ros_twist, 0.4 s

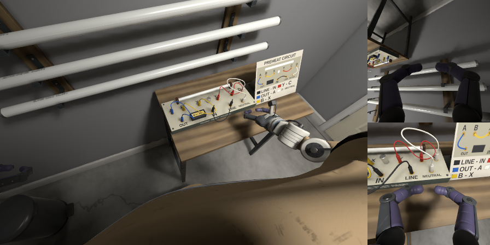R 357 -463 851, 83 -13 -55, -16 -99 0, 20, tips 0 -18 130, 0 18 131. L 343 347 1010, 58 -27 -77, 42 91 0, 25, tips 0 21 130, 0 -20 131. Base. Head -21 59. Camera 77 -24 1441, 48 -18 -86, -35 -94 0

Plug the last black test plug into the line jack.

right_twist: {linear: {x: -0.048, y: -0.023, z: 0.058}, angular: {x: 0.02, y: 0.09, z: 0.12}}
right_gripper: {position: 0.020}
right_thumb: {thumb_x: 0.000, thumb_y: 0.000, thumb_z: 0.000}
right_index: {index_x: 0.000, index_y: 0.000, index_z: 0.000}
left_twist: {linear: {x: 0.000, y: 0.000, z: 0.000}, angular: {x: 0.00, y: 0.00, z: 0.00}}
left_gripper: {position: 0.025}
left_thumb: {thumb_x: 0.000, thumb_y: 0.000, thumb_z: 0.000}
left_index: {index_x: 0.000, index_y: 0.000, index_z: 0.000}
cmd_vel: {linear: {x: 0.000, y: 0.000}, angular: {z: 0.000}}
head: {pan: 0.00, tilt: 0.00}
